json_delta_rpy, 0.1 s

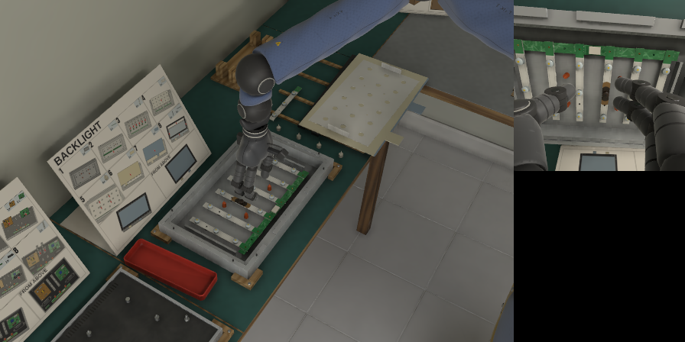R 816 -109 98, -1 0 -100, -1 100 0, 54, tips 0 -45 177, 15 31 178, -15 32 178. Base. Camera 235 790 1304, 37 -57 -74, -84 -54 0

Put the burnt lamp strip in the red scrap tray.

{"arm": {"position": {"x": 1.2, "y": 2.5, "z": -7.9}, "grip": 0.21, "thumb": {"thumb_x": 0.0, "thumb_y": 3.8, "thumb_z": 0.0}, "index": {"index_x": 0.0, "index_y": -3.8, "index_z": 0.0}, "middle": {"middle_x": 0.0, "middle_y": -3.9, "middle_z": 0.0}}}
